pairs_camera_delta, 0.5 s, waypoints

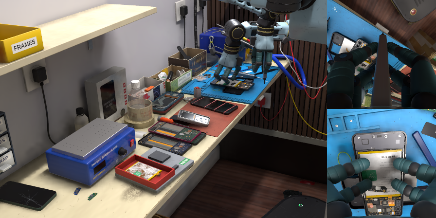R 249 -106 1703, -8 86 50, 57 -37 73, 29, tips 19 -23 109, 19 23 109, -19 22 109, -19 -22 109. L 360 -150 1587, -4 90 44, 5 44 -90, 7, tips 19 13 131, 19 -10 131, -19 -5 130, -19 5 130. Base. Camera 645, -5 -91 -42

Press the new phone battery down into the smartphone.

R: position x=+0 y=-6 z=-1 rotation rx=+0.0 ry=-2.5 rz=-0.8 grip=+1 thumb thumb_x=+0 thumb_y=+1 thumb_z=+0 index index_x=+0 index_y=-1 index_z=-1 middle middle_x=+0 middle_y=+3 middle_z=+4 ring ring_x=+0 ring_y=-3 ring_z=+4 | L: position x=+0 y=+0 z=+0 rotation rx=-0.1 ry=+0.0 rz=+0.2 grip=-7 thumb thumb_x=-1 thumb_y=-16 thumb_z=-8 index index_x=+3 index_y=+26 index_z=-15 middle middle_x=+0 middle_y=+20 middle_z=-12 ring ring_x=+0 ring_y=-20 ring_z=-12 | base forward=+0 left=+0 turn_left=+0.0
